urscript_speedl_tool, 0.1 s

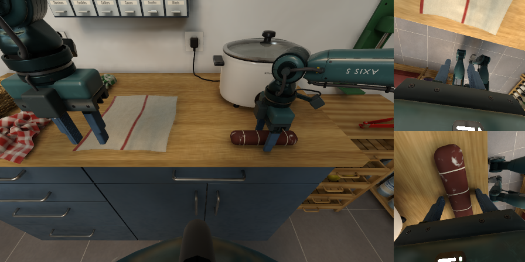R 194 339 350, 0 100 1, 0 1 -100, 73. L -202 217 225, 0 100 0, 100 0 0, 40. Base. Head 0 42. Camera 1258, 0 67 74, 100 0 0

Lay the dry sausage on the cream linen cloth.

speedl(in_tool([0.000, 0.000, -0.003, 0.00, 0.00, 0.00]), a=5) # right
rq_move(94) # right
speedl(in_tool([0.000, 0.000, 0.000, 0.00, 0.00, 0.00]), a=5) # left
rq_move(161) # left
set_base([0.000, 0.000, 0.00])
set_head([0.00, 0.00])
